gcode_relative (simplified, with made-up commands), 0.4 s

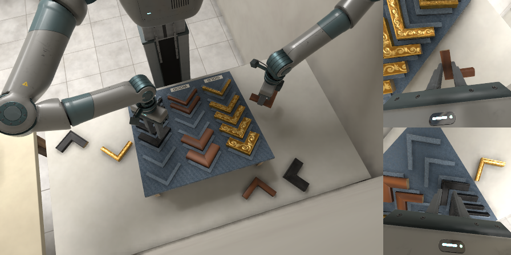R 433 -156 134, 21 -2 -98, -70 -70 -13, 33. L 395 317 89, 0 0 -100, -74 68 0, 28. Base. Camera 818 -104 1086, -36 9 -93, 28 96 -2

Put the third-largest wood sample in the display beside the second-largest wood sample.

T1 G91 G1 X-0.4 Y-63.9 Z6.1 A0.3 B4.7 C-1.4 S36.8
T2 G91 G1 X7.9 Y-77.0 Z42.5 A-0.1 B-2.4 C-0.5 S17.9
